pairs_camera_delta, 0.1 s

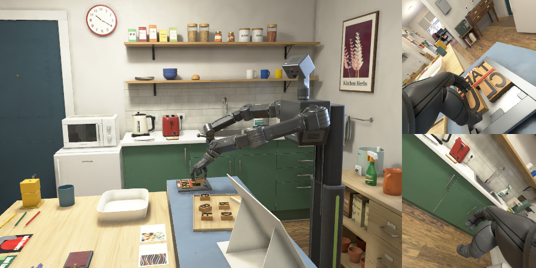R 59 108 2486, 3 95 30, 10 -30 95, 38, tips 13 14 104, 20 64 105, 5 64 105, -9 34 55, -18 33 50. L -8 247 1866, 2 99 16, 99 -4 14, 44, tips 13 -11 105, 20 -68 105, 6 -68 105, -9 -36 47, -18 -35 43. Base. Camera 610, -1 -99 -16

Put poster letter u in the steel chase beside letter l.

R: position x=+0 y=+0 z=+0 grip=+1 thumb thumb_x=+0 thumb_y=-1 thumb_z=+0 index index_x=+0 index_y=+0 index_z=+0 middle middle_x=+0 middle_y=+0 middle_z=+0 ring ring_x=+0 ring_y=+0 ring_z=+0 little little_x=+0 little_y=+0 little_z=+0 | L: position x=-1 y=+17 z=+2 rotation rx=+0.3 ry=-0.5 rz=+0.2 grip=-15 thumb thumb_x=+1 thumb_y=-24 thumb_z=-5 index index_x=-1 index_y=+12 index_z=-2 middle middle_x=+0 middle_y=+11 middle_z=-3 ring ring_x=+0 ring_y=+0 ring_z=+0 little little_x=+0 little_y=+0 little_z=+0 | base forward=+0 left=+0 turn_left=+0.0
